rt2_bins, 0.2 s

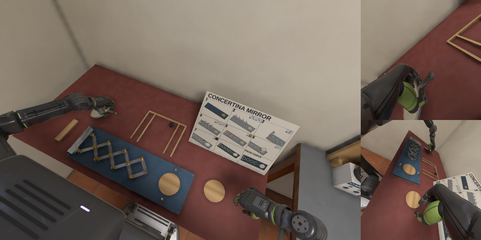R 289 -354 161, 0 0 -100, 33 94 0, 10, tips 15 29 125, 15 64 125, 7 43 74, -10 40 66, -21 39 59. L 480 406 52, 1 0 -100, -100 3 -1, 3, tips 18 -33 107, 19 -58 108, 6 -45 62, -10 -42 56, -22 -42 51. Base. Camera 123 -141 838, 52 18 -84, 41 -91 6

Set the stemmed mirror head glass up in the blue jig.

0 128 128 128 128 128 128 229 128 128 128 128 128 128 128 128 128 128 128 128 128 128 128 129 141 146 128 128 128 255 128 128 128 128 128 128 128 128 128 128 128 128 128 128 128 128 128 128
